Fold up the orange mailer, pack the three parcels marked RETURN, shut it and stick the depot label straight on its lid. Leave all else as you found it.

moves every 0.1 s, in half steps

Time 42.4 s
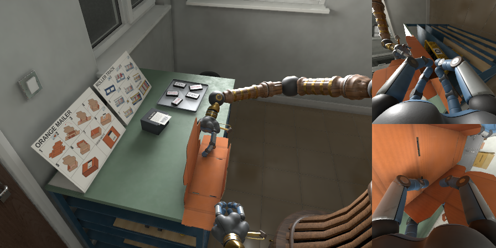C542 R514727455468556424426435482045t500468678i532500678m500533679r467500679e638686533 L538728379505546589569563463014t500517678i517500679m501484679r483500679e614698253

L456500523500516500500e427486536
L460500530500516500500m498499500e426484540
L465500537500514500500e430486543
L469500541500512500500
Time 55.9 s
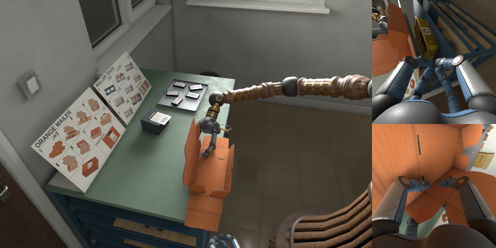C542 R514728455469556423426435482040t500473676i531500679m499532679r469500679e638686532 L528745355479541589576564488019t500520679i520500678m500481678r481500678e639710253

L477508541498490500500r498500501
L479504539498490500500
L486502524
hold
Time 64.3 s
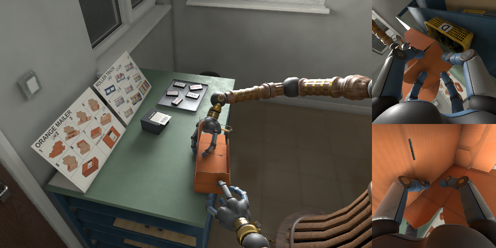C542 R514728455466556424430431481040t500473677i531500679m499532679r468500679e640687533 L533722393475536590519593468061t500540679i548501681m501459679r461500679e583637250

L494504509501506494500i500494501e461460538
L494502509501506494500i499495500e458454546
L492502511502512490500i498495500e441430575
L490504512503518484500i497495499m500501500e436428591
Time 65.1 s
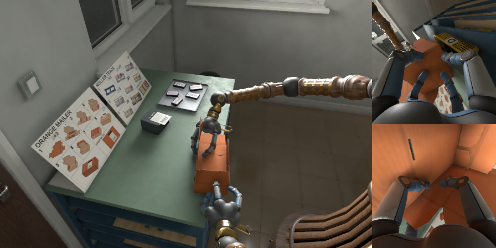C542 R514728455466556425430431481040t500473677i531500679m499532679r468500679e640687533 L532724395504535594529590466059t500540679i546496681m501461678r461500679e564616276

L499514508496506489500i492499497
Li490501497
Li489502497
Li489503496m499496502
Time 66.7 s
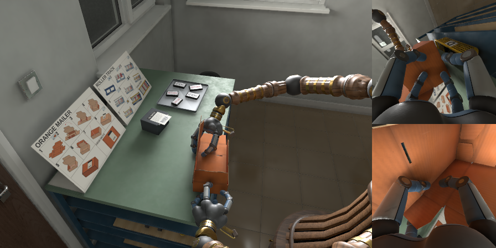C542 R514729456457557430425434492038t500474676i531500679m500532679r468501679e644686536 L525726394519536592526588461062t500540679i540500679m499459680r461500679e560620283

L484500501498506500500m498494501e495518507
Le494512509
L493500503m499496500
L496500501500498502500m499497500
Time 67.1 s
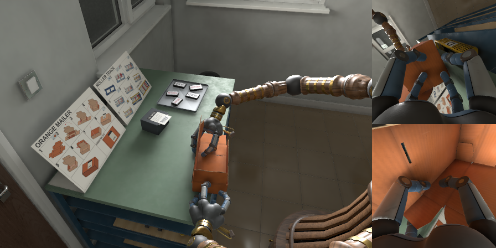C542 R514729456457557430425434493038t500474676i531500679m500532679r468502679e645686536 L523726394521536591525588459063t500540679i540500679m498457680r461500679e559622284

Lm500498500
R503510494498500500500 L498498500m500499501
R503512496490492496500 L497498493m501500500
R500514498481484495500 L497496483m501501500e507510485
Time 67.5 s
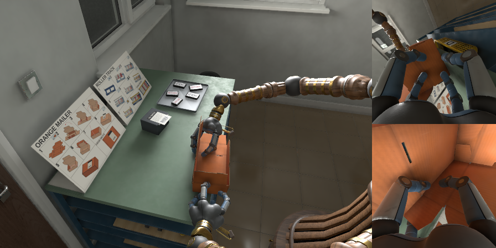C542 R514729456461555426424435492038t500474676i531500679m500532679r468502679e643687535 L522726393520536591525588460063t500540679i540500679m499457679r461500679e560622283

R500512498482488497500 L499488482497494493500m501501500e512502476
L502482486492490485500m501501500e512492480
L506476491489486480500m501501500e514484478
L507472495490484476500e513476482
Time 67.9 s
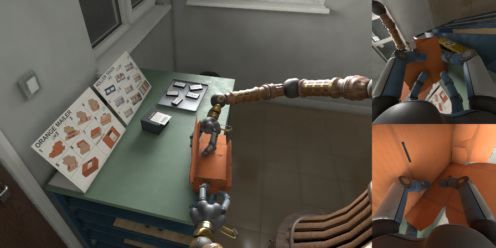C542 R514728456465552422423436493039t500473676i531500679m500532679r469502679e641689533 L523722390517539590539582457061t500540679i540500679m500459679r461500679e563619277

L507470495488484474500e512468488
L507470497488484474500m501500500e512468490
L505470497488482476500e512468492
L504470501488484476500e509472495
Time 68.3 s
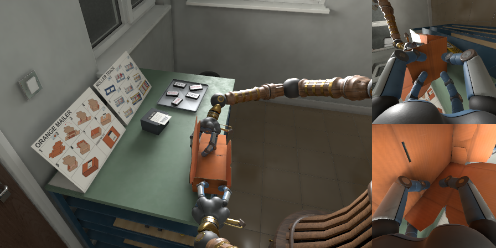C542 R514728456464552422423436493039t500473676i531500679m500532679r469502679e641689533 L523715389513545589560568457060t500540679i540500679m500460679r461500679e567612274

L505476507493488483500
L502482512495494491500
L501486518e494500509
L498490522500500500500e496514501
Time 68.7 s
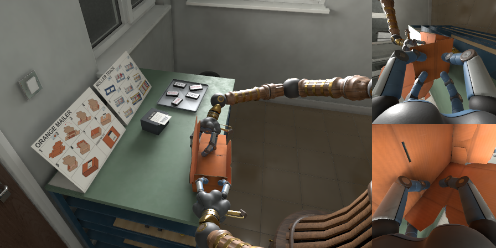C542 R514728456465552422423436493039t500473676i531500679m500532679r469502679e641689533 L524712392513547587566562457060t500540679i540500679m500460679r461500679e567608274

L500494514m500500501
hold
hold
hold
L501496508
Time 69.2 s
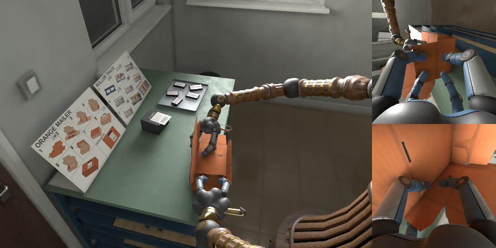C542 R514728456465552422423436493039t500473676i531500679m500532679r469502679e641689533 L523711393512546588566563458059t500540679i540500679m500461679r461500679e567609274

L497492518500498500500m501499500
L499494520496498499500
L501496518494500501500m500498500e491496517
L503496519494500501500e494498511
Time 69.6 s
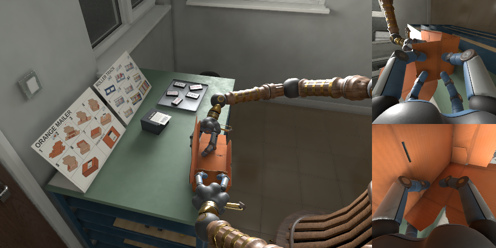C542 R514728456465552422423436493039t500473676i531500679m500532679r469502679e641689533 L523710397512549586566561456059t500540679i540500679m500462679r461500679e566607276

L503496517494500501500m500497500e494498511
Le494498511
L503500505
hold
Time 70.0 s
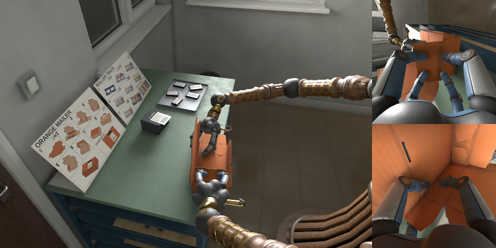C542 R514728456465552422423436493039t500473676i531500679m500532679r469502679e641689533 L523710399512551585566561455060t500540679i539500678m500460678r461500679e566607277

Lm500498501
L502500502498500500500
L503504509492500501500m501498501
L504508515485500504500e488474534
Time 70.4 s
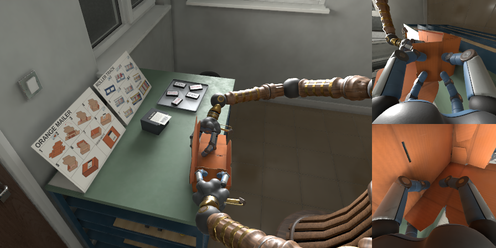C542 R514728456465552422423436492039t500473676i531500679m500532679r469502679e641689533 L523711400511554583565559453061t500540679i539500678m501459679r461500679e565605279

L505510519479500503500e487472542
L505514519477500502500e486470548
L503516517477500504500m499500500e484466556
L502518511477500502500m498501500e486466557
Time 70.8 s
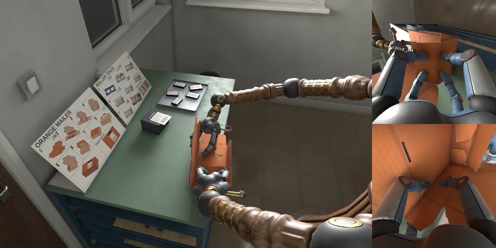C542 R514728456465552422423436492039t500473676i531500679m500532679r469502679e641689533 L524714403509567574564553444062t500540679i540499679m502458679r461500679e563598287

L503512507484500501500m497501500e491478541
Lm497502500e494494521
hold
Lm497502500
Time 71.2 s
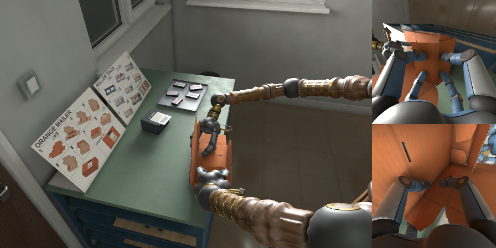C542 R514728456465552422423436492039t500473676i531500679m500532679r469502679e641689533 L524715403509570571564550442062t500540679i540499679m501458679r461500678e563595292

Lm497503500
Lr499499501
hold
Lm497503499
Lm497504499
L502502500
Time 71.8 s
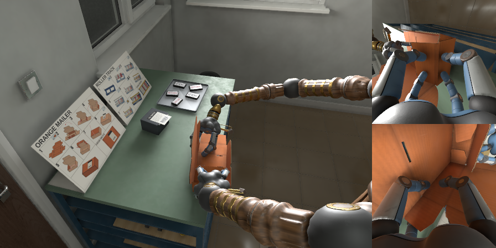C542 R514728456465552422423436493039t500473676i531500679m500532679r469502679e641689533 L524715403509570570564550442061t500540679i540500679m500459679r460500679e563595292

L504494490506502499500m497504499
L508486479511502498500r500499500e511536445
L512484467512500498500e518546428
L513488462514500502500m500502499
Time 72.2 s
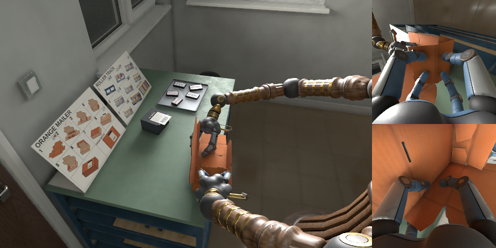C542 R514728456465552422423436493040t500473676i531500679m500532679r469502679e641689533 L525713399509565575564554445058t500540679i540500678m498462679r460499679e566600282

L512494453513500508500m501500500
L513500445510500512500m502498500
L514502440510502512500r501501500
L517504438510502514500
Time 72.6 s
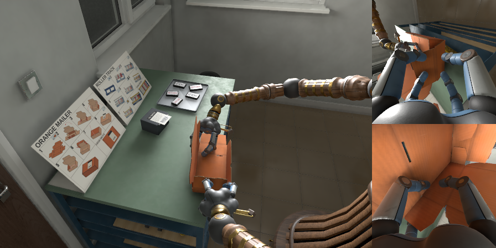C542 R514728456465552422423436493040t500473676i531500679m500532679r469502679e641689533 L528712388505560580559563449059t500540679i540500678m499461678r460500679e574606265

L517502436510502516500
L520498432509502518500
L524492421510502522500
L529486410510502526500
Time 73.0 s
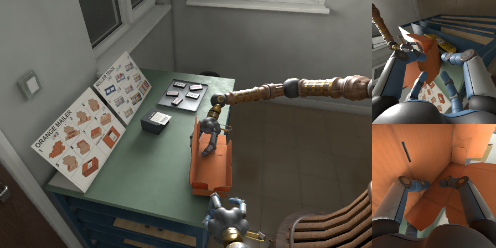C542 R514728456465552422423436493040t500473676i531500679m500532679r469502679e641689533 L532711370496553584546576454060t500540679i540500679m499461678r460500679e588614248

L532482406509502528500
L529482414510502526500
L517488448506500515500
L507496485501500504500
